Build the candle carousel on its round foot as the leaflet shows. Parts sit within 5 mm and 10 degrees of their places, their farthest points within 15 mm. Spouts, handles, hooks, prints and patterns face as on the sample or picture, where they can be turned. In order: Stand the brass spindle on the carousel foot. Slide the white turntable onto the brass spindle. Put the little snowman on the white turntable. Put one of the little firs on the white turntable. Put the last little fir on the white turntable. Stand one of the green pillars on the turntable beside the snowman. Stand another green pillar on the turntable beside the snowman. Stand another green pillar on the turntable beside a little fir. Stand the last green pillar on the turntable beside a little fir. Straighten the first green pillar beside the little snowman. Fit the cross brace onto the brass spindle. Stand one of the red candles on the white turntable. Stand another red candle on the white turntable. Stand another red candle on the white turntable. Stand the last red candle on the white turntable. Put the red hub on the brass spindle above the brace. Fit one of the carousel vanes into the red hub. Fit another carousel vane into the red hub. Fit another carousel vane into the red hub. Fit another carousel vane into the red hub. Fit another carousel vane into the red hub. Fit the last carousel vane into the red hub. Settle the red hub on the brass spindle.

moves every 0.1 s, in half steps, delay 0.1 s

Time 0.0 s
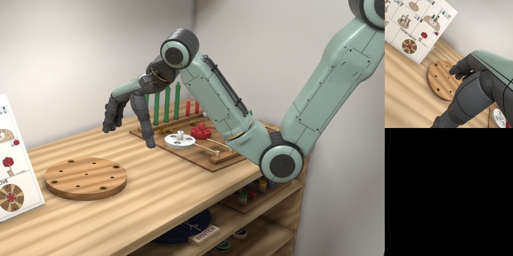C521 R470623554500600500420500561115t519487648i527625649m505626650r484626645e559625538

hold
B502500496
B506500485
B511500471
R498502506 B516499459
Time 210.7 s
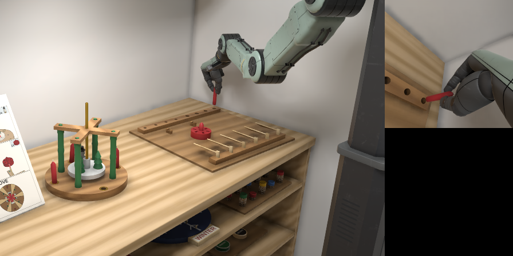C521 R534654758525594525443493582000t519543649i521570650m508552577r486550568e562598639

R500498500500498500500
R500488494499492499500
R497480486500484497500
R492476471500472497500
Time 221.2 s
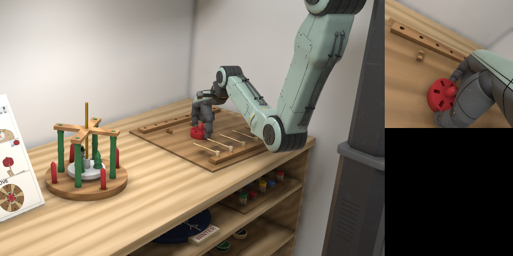C521 R520673693500600501457499590043t520513649i520598650m508553587r487549578e571630589

Rm500500496r500500496
Rt501521498i502479498m500500496r500500497
Rm500500496r500500497
Rm500500496r500501497
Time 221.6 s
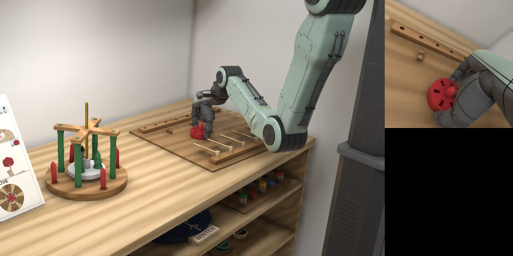C521 R520673693500600501457499590042t519513648i519597650m508552582r487549573e571630589

hold
R500500500m500500496r500501497
R500494500
R500488500m500501497r500501497
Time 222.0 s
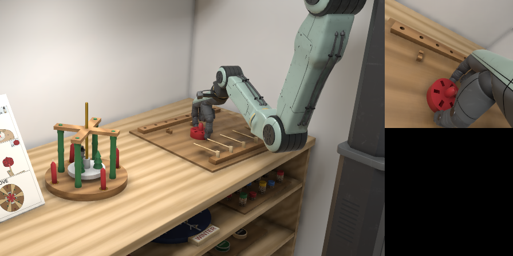C521 R520672693500600501457499590042t519513648i519597650m508552578r487550570e571630589

R500482500
R500480500
R500486500
hold
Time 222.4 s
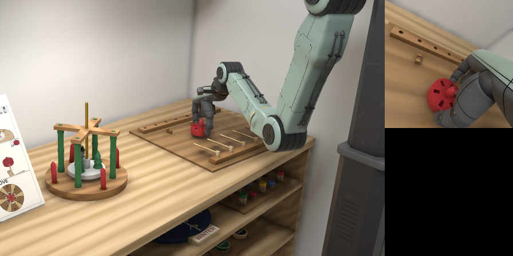C521 R520669693500600501457499590043t519513648i519597650m508553576r486551568e571630590

hold
hold
R500490500e499490501
R500476500e499476501
R500462500e499464501
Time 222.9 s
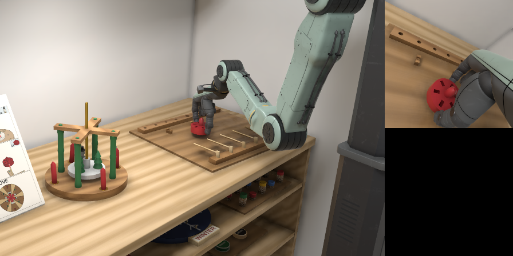C521 R520666693500600501457499590043t519513649i519597650m508553576r486551568e571628590

R500452500e499460501
R500450500e497458503
R500454500e499458501
R500460500e500458500
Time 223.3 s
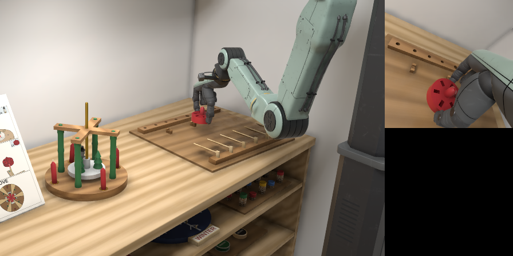C521 R520655693500600501457499590043t519513649i519597650m508553576r486551568e570618590

R500458500e500458500
R500458500e500458500
R500460500e499460501
R500466500e500462500
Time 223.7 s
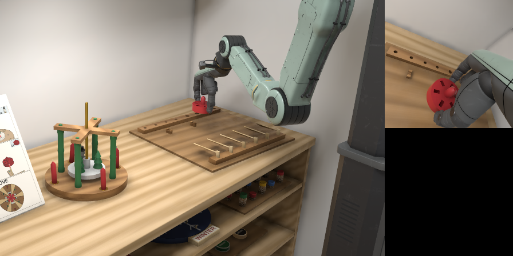C521 R520646693500600501457499590043t519513649i519597650m508553576r486551568e570609590

R500478500e500466497
hold
hold
hold
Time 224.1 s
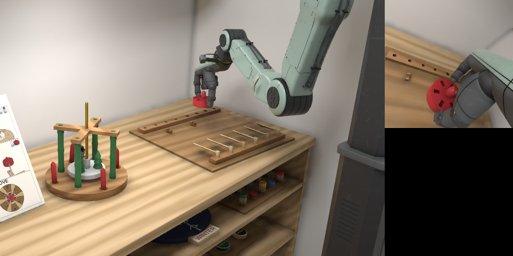C521 R520644693500600501457499590043t519513649i519597650m508553576r486551568e571605590

hold
hold
R497490494500496500500
R490482488499488499500t500521498m500501499r500501499
R472478472499478499500
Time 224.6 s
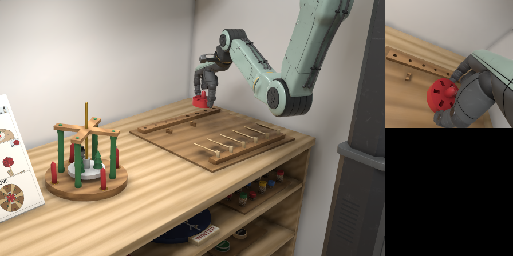C521 R520642692500600501455499589043t519513649i519597650m508553576r486551568e570605590

R452476451500472500500
R435472432500470500500
R424468420500470500500
R420466416500474500500
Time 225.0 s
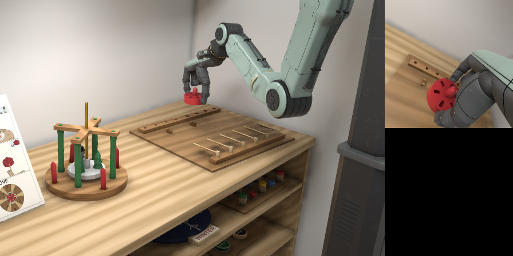C521 R508637680500600501437499578043t518513648i519597650m508554575r486552567e569606586

R418466415499476501500
R418468415499476501500
R418468415497478500500
R418468415497478500500
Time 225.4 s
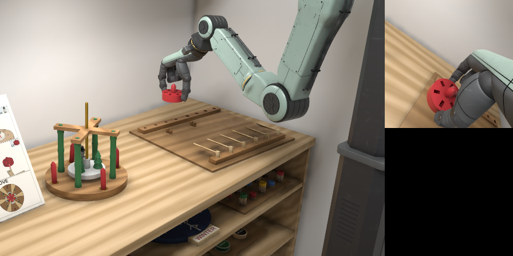C521 R490629661500600502424499565043t518513648i519597650m508554575r486552567e565606583

R415466415499478501500
R415466415499478501500
R418466415499478501500
R418468415497478503500
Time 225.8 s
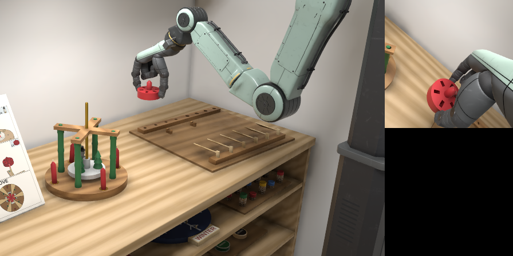C521 R472622642500600502414499551043t518513648i519597650m508554575r486552567e558605582

R417468416496476502500
R417468416497474500500
R420468419499472501500
R432474430499470501500
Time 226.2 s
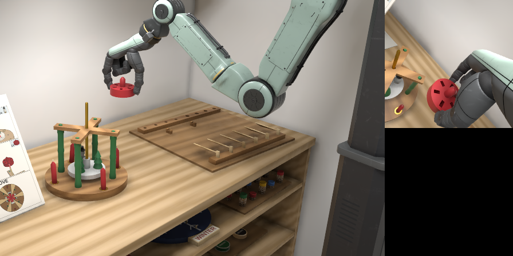C521 R453615623500600501406500533043t518513648i519597650m508554575r486552567e547601581

R448482444499470501500
R469494466497476503500
R487504485497484503500
R496506496
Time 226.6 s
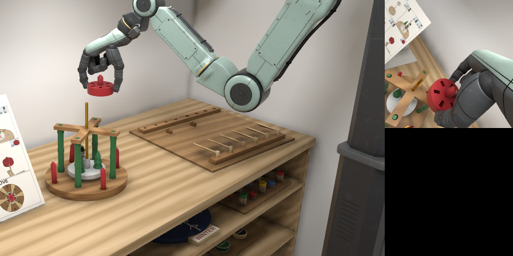C521 R443612612499600500401499514043t518513648i519597650m508554575r486552567e542599582

hold
R500500500500500500500
hold
R499500499t502521498
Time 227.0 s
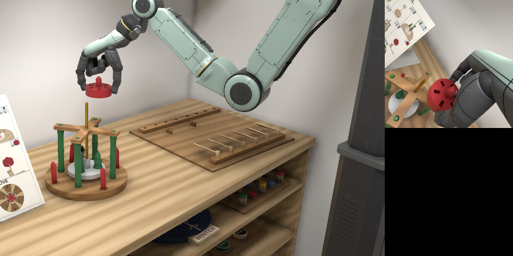C521 R443613612499600500401499512043t518513648i519597650m508554575r486552567e542599582

R494500489
R488502475
R483502463
R478502456500502500500
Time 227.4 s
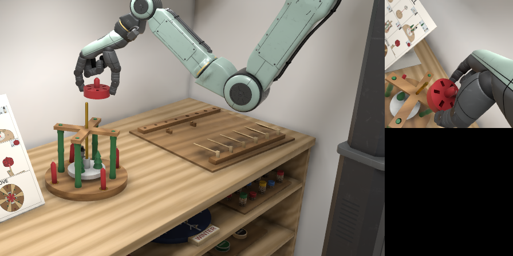C521 R441613608499600499401499512043t519513648i519597650m508554575r486552567e541599580

R478504459
R484506467499500501500
R492512482
R497514494
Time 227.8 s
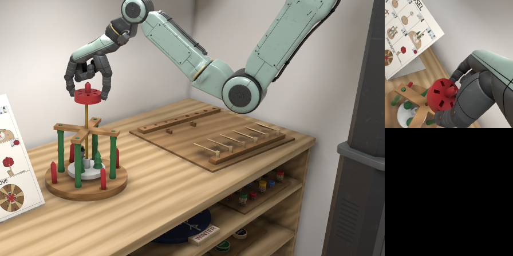C521 R437615600499600499401499513043t519513648i519597650m508554575r486552567e540599577

R500510500
hold
hold
hold
